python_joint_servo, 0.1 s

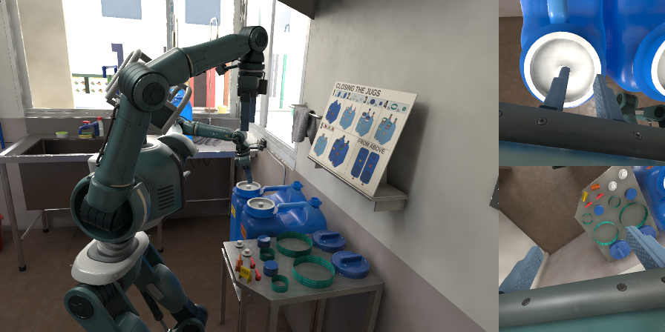R joints 162 2 -127 61 -16 108 -134, 351 -24 1316, 0 0 -100, 0 100 0, 110. L joints 71 115 -72 120 -87 71 15, 300 518 945, 27 5 -96, 14 -99 -1, 33. Torso joints 344. Base. Camera 467 -880 1482, -12 94 -32, 99 14 6
right.servo_j([2.835, 0.027, -2.220, 1.068, -0.273, 1.892, -2.334])
right.gripper.move(0.110)
left.servo_j([1.239, 2.007, -1.261, 2.089, -1.524, 1.242, 0.255])
left.gripper.move(0.033)
torso.move(0.344)
base.move(0.000, 0.000, 0.000)

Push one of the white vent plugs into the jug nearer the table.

right.servo_j([2.835, 0.027, -2.220, 1.070, -0.273, 1.891, -2.334])
left.servo_j([1.280, 1.932, -1.234, 2.185, -1.519, 1.238, 0.197])
